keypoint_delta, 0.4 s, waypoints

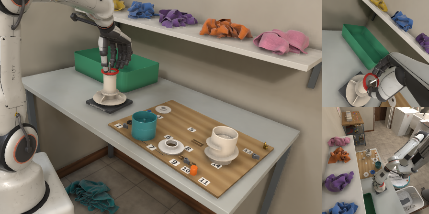R -186 389 1147, -2 100 0, 32 0 95, 50, tips 21 30 177, 30 99 178, 5 102 178, -18 96 173, -39 99 155. Base. Camera 572, 4 44 90, 100 -8 0

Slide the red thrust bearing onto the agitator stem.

R500533499505501515496500487t501510498i500495499m500496499r500500500l500500500 B500500500
